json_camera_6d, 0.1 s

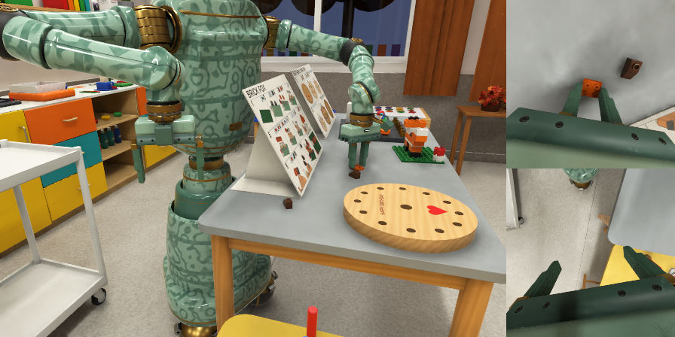R -172 13 709, 1 93 36, 99 -5 11, 110. L 318 -17 1030, 2 93 35, -91 16 -38, 30. Base. Camera 1110, -1 -94 -35
{"right": {"position": [-0.172, 0.013, 0.709], "rotation": [-0.120, -0.354, 0.928, 0.993, -0.053, 0.108], "gripper": 0.110}, "left": {"position": [0.318, -0.017, 1.030], "rotation": [0.413, 0.317, -0.854, -0.911, 0.160, -0.381], "gripper": 0.030}, "base": [0.000, 0.000, 0.000]}

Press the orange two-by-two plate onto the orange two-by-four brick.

{"right": {"position": [-0.172, 0.013, 0.709], "rotation": [-0.120, -0.354, 0.928, 0.993, -0.053, 0.108], "gripper": 0.110}, "left": {"position": [0.318, -0.015, 1.030], "rotation": [0.413, 0.315, -0.855, -0.911, 0.160, -0.381], "gripper": 0.030}, "base": [0.000, 0.000, 0.000]}
